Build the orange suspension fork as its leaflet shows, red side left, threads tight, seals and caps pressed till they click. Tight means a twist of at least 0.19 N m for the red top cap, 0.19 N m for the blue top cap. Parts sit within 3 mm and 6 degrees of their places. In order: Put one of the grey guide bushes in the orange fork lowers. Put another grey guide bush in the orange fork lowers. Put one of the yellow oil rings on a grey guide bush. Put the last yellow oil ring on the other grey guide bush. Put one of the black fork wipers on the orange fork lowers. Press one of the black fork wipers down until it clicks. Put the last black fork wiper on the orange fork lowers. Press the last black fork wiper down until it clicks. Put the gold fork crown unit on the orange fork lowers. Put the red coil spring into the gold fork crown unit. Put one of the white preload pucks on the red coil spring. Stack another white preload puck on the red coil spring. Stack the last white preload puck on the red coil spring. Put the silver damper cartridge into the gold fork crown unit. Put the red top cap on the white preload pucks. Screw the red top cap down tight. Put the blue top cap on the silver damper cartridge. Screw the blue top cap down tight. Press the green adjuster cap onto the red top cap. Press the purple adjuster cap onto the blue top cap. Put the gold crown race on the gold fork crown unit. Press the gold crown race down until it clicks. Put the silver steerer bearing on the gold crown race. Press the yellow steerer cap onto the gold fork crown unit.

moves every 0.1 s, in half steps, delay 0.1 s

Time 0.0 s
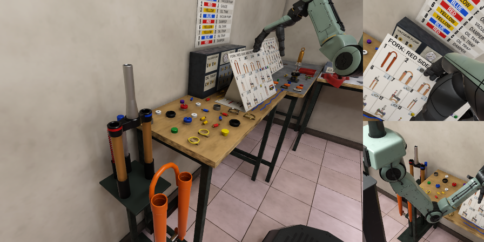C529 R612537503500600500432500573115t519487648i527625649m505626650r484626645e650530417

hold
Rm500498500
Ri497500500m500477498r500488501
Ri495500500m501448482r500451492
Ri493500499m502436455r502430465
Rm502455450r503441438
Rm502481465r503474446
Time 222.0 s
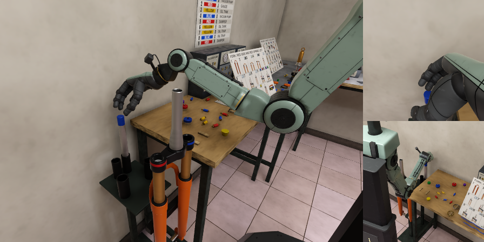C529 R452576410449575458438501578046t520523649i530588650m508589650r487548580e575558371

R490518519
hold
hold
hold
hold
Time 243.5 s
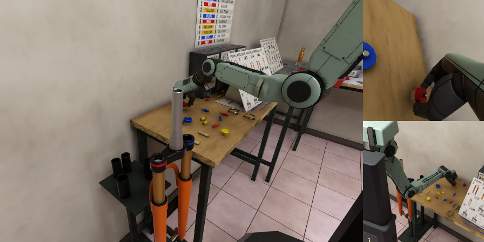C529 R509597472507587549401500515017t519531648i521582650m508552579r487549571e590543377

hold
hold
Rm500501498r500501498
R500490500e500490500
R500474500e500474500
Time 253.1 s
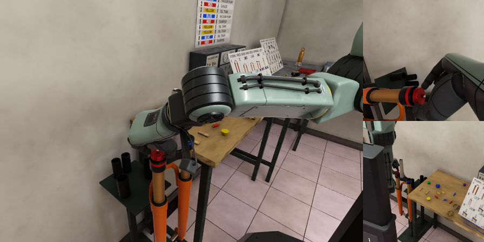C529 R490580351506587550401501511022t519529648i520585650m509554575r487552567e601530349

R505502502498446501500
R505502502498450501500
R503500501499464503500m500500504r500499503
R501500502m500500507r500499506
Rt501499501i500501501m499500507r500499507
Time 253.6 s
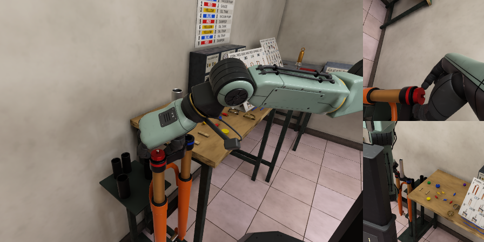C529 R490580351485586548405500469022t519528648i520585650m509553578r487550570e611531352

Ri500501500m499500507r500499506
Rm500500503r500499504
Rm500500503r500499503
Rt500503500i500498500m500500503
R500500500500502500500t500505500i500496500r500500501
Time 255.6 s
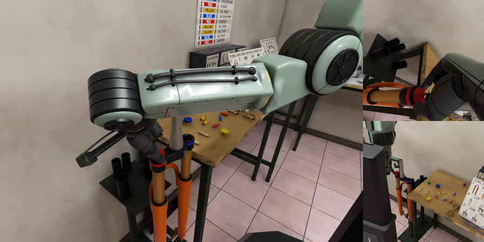C529 R489581352547587515470500596017t519532648i520582650m508553577r487550569e554513337

R499498507499564498500t503517496
R500498504499536498500t503519495i503481495
Rt503520495
R502498499500502500500
hold
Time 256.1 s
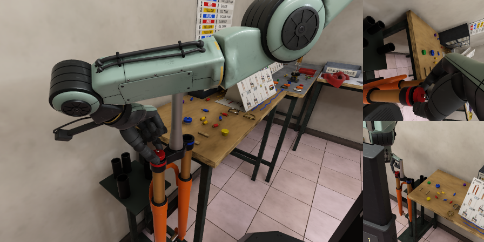C529 R489581352550587497507500600017t520532649i520582650m508554576r487552567e543504339

hold
R498500501500496500500t501514497i501486497
R500500500500488500500t500504499i500496499
R500500496500464500500t500499500i501500500
R502500492500442500500i500501500
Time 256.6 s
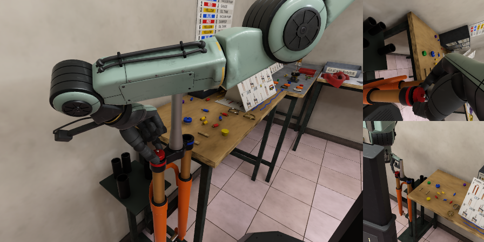C529 R489581352550587500499500600018t520531649i520583650m508554576r487552567e547508338

R503500494500432500500t500499500
R505502493500428500500i500501500
R506502494501424502500t500498500i500502500
R506502494501420502500
R509500495500416500500
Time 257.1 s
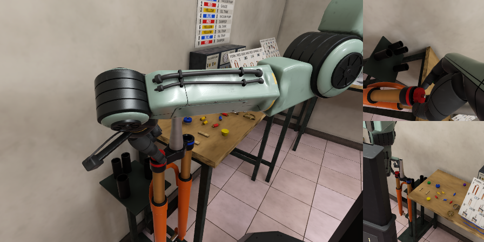C529 R489581351539587531436500577022t520528649i520586650m508554576r487552567e574523339

R509500495500414500500t500499500i500499500m500500501r500500501
R508502498501418502500t500498500m500499506r500498506
R509502500499422503500t500499500m500500507r500497508
R509500500498430501500m500500507r500497508
R507500501498440501500m500499507r500499506
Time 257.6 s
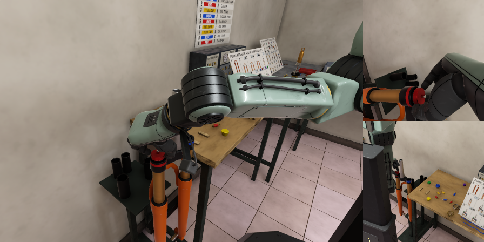C529 R490581351506586550401501511023t520527649i520585650m508553582r487549574e601530349

R505502502498446501500r500500504
R505502502498448501500m500499504
R504500503499464503500m500501502
Rt499500500r500500501
hold
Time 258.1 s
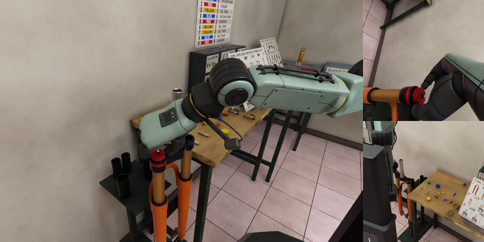C529 R490580351484586548405500468023t520527649i520585650m508552589r487549579e611531352

hold
hold
Rt500501500i500499500
R500500500500504500500t500505500i500495500
R499500498500512500500t500506500
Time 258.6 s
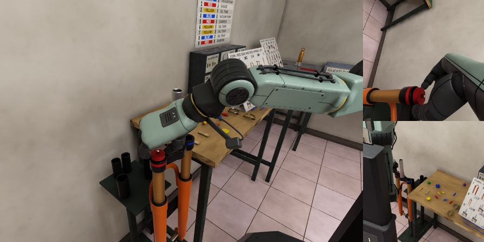C529 R490581351484587548405500468023t519527649i520585650m508553589r487549580e611531352

R497500499500522500500t500504499i500496499
R496500500500538500500t502515496i502485496m500500498r500500497
R495500498500552500500t503525492i504474492m500500496r500500496
R495498498500558500500t504531490i505470489
R493498499500566500500i505470489m500500496r500500497
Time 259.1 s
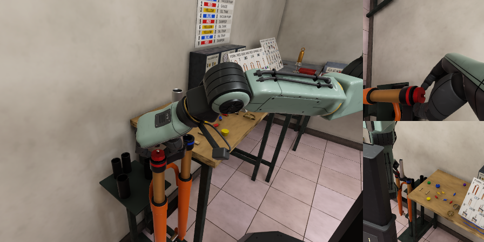C529 R490581351501587550400500502017t518531648i520582650m508553586r487549576e601530349

R491498500502576499500t504531490i505469489m500500496r500500497
R489498501501584497500m500500496r500500497
R490498503499588498500m500500496r500501497
R491498505500586500500t505529491i505472491m500500496r500501497
R494498506502582499500t505527492i504474492r500501497
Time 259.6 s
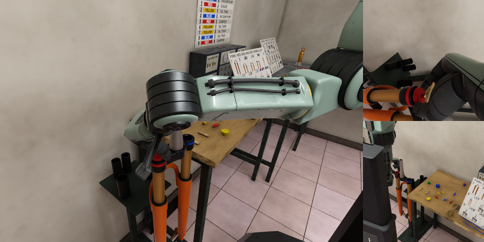C529 R489581352535587535430500571017t518531648i520581649m508553580r487549572e572522339

R494498506501578497500t505526492i504475492m500500497r500501497
R495498507499576498500t505525493i503476493m500501497
R497498506499574498500t505524493i503477493r500501498
R499498507499568498500r500501499
R498498505500542500500t505523494i503478494
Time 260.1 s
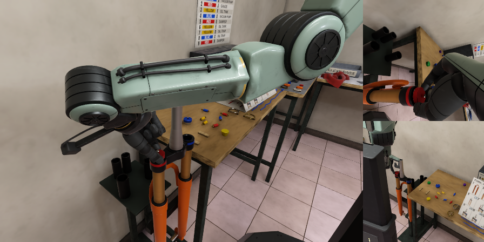C529 R489581352550587503495499600017t518531648i520581650m508554576r487551568e545506338

hold
Rt504521494i503480494
Rt504517496i503483496
R500498500t504519495i503481495
hold
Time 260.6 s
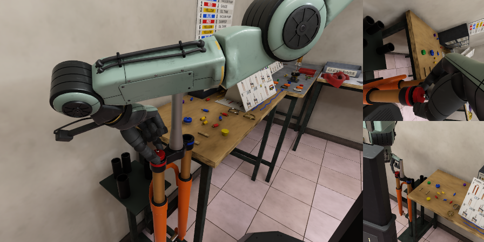C529 R489581352550587497507499600018t519531648i520582650m508554576r487551568e543505339

R499500498500498500500t501509498i501491498
R499500498500494500500t499500500i499500500
R500498496500472500500t500499500
R501500493500446500500t500499500i500500499
R502500492500432500500t500499500i500500499
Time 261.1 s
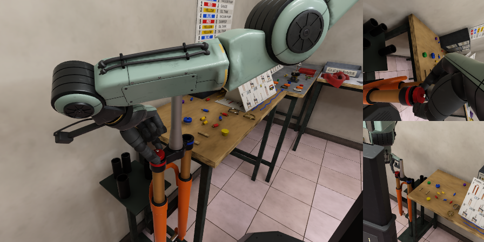C529 R489581352550587505491500600020t519529649i520584650m508554576r487551568e551510337

R505500493500426500500t500498500i500501500
R506502494500424500500i500502500
R507502496500422500500
R509502495500418500500t500498500m500500501r500499501
R509502495501414502500i500499500m500499506r500498506
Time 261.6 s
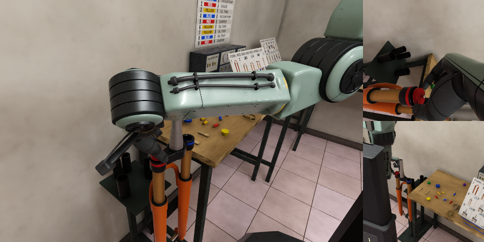C529 R489580351535586536427501568023t519528648i520586650m508554576r487551568e578525341

R510502497499416503500i500499500m500499507r500497508
R511502499498420501500t501500500m500500507r500498508
R510500501500428500500m499500507r500500506
R507502501499438503500m499499506r500500504
R505504502498446501500
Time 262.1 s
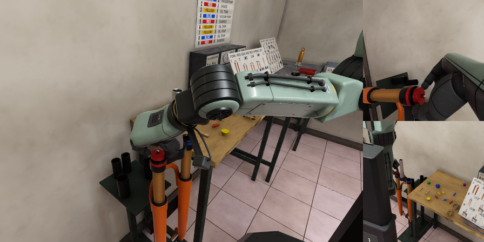C529 R490580351504586550400501506024t519526648i520585650m508553585r487548577e600530349

R505502502498448501500m500500502
R504500503498460501500
Rm500501501
hold
R500502500500500500500
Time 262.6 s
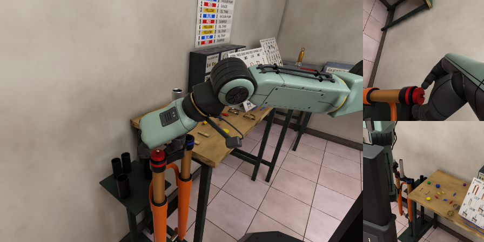C529 R490580351484587547405500468023t519526648i520585650m508552589r487548579e611531352

Rm500500501
hold
Rt500503500i500498500
R498498501500502500500t500505500i500497500
R497498499500508500500i500497500
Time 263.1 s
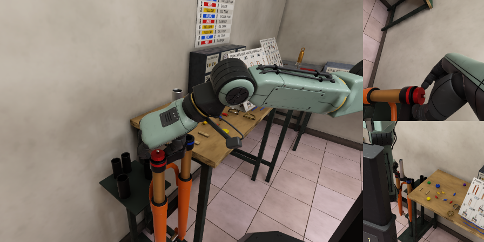C529 R490581351484587547405500468022t520528648i520585650m508552590r487548579e611531352

R496500497500516500500t500500501i500496500
R496500497500530500500t500499500
R495500498500546500500t501512497i501491498m500500499r500500499
R494500501500556500500t502524493i503479494m500500496r500500497
R494500501500562500500t504533489i505470489r500500496
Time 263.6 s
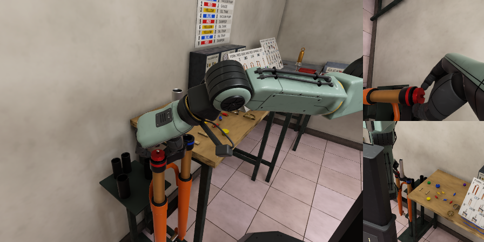C529 R490581351498587550400500497018t519530648i520582650m508552589r487548579e602530349

R491500500502572499500m500500496r500500496
R492500502502580499500i505470490m500500496r500500497
R490500503502584499500m500500496r500500497
R491500505499586498500m500500496r500500497
R492500507499584498500t504530490i504472490m500500496r500501497
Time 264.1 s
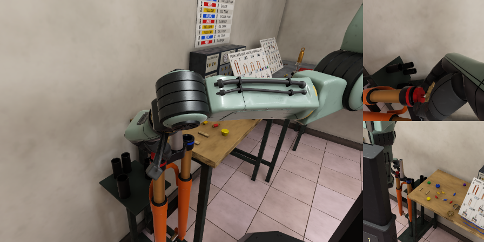C529 R489581351532587538424499565016t518532648i520581650m508552582r487548573e575524340

R495500507501580497500t504528491i504473491m500500496r500501497
R495498507501576497500t504526492i504475492m500500497r500501497
R498498508499572498500t504525493i504476493m500501497
R498498508500570500500t504524493i504477493r500501498
R499498507500556500500m500501499r500502499
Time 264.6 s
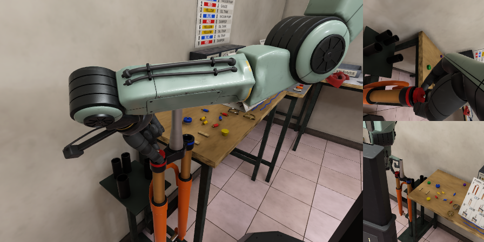C529 R489581352549587507488500599016t518532648i520581650m508553576r487550569e547508338

R500498504497528499500t504523494
R500498500497508499500r499501499
hold
hold
Rt504522494i503479494
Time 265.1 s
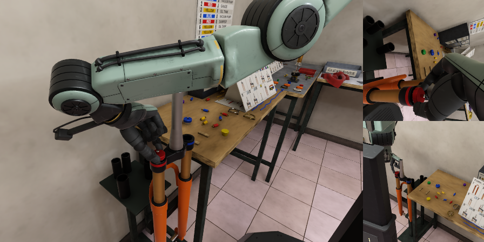C529 R489580352550587496507500600017t519532648i521581650m508554576r486551567e543504339

R500500500500498500500t503516496i502485496
R500500500500496500500t500505499i500495499
R499500498500486500500t500499500i500501500
R500500496500462500500
R502500495500442500500t500499500
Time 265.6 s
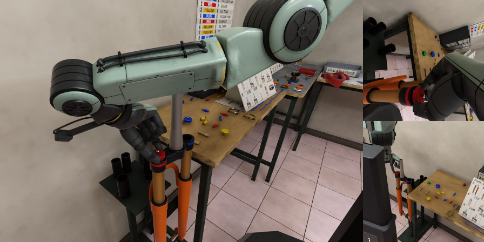C529 R489580352550587501498501600019t519530649i521583650m508554576r486551567e548508338

R505502493501432502500t500499500i500500499
R505502493501426502500t500498500i500502500
R506502494500424500500
R506502494500420500500
R509502495501416502500t500498500m500499504r500499504
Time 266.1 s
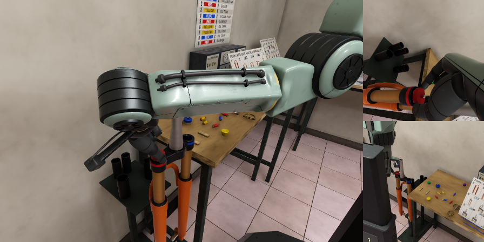C529 R489580351538587532435501576023t519528649i521585650m508554576r486551567e574523340

R510500497501416502500i499499500m500499506r500498506
R511500499500418500500t500499500i499500500m500499508r501499506
R511502499500422500500m500500507r501499506
R507502501499430503500m500500503r500499506
R505502502498440501500m500500503r500499505
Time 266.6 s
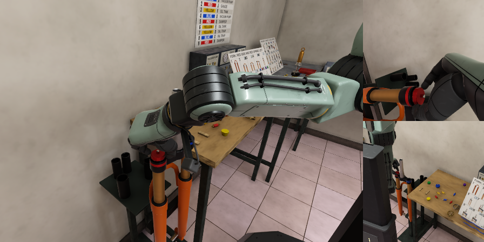C529 R490580351509586550401501516023t519526649i520586650m508552584r487550574e597530348

R505502502498448501500m500500503
R505502502498450501500
R504500503498466501500m500500503r500500501
hold
hold
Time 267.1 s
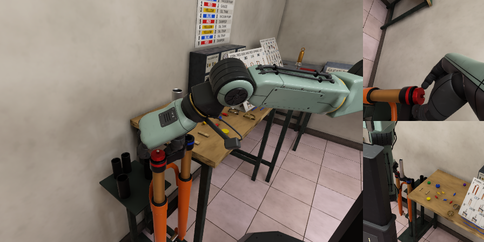C529 R490580351485587548405501469023t519526649i520586650m508552589r487549579e611531352

hold
hold
R502500499500502500500t500501500
R502500499501504502500t500505500i500496500
R499500498501512502500
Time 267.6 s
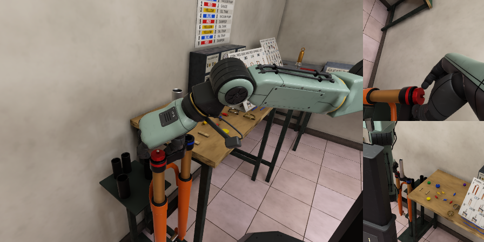C529 R490581351485587547405500469023t519527649i520586650m508552590r487549580e611531352

R497502499500522500500t500504500i500495500
R495502498499538498500t501505499i501495499m500501499
R493500499500552500500t503518496i503483496m500500497r500500497
R493498499500558500500t504529491i504472491m500499496r500500496
R493498499500566500500t504532489i504470489m500500496
